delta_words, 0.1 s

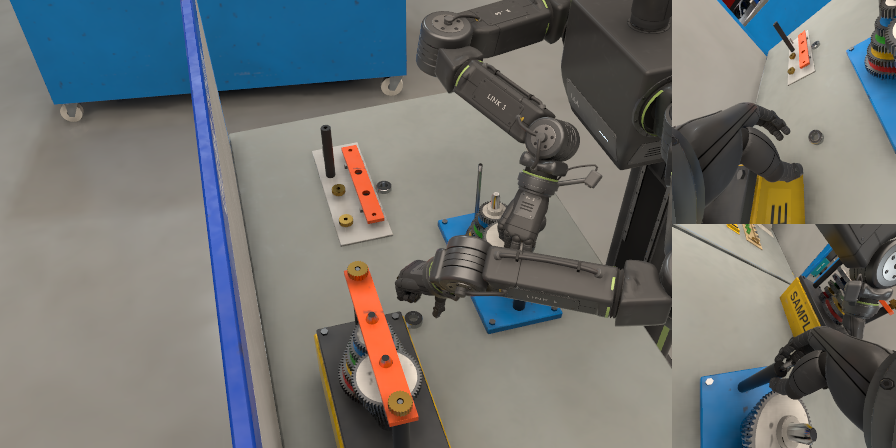R 246 903 825, 0 100 0, -54 0 -84, 17, tips 13 25 104, 21 56 105, 5 53 105, -9 36 47, -18 35 42. L 73 928 760, 1 100 0, 64 0 -77, 42, tips 12 -12 105, 20 -66 105, 6 -67 106, -8 -34 55, -18 -33 50. Base. Camera 1047, -6 70 72, 100 8 0

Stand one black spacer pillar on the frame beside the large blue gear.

R up 22 open 13t500492500i500508500m500509500r500499503l500499503 L left 21 down 32 away 26 ccw 12 close 1t500500500i500501500m500500500r500500499l500500500 B500500500
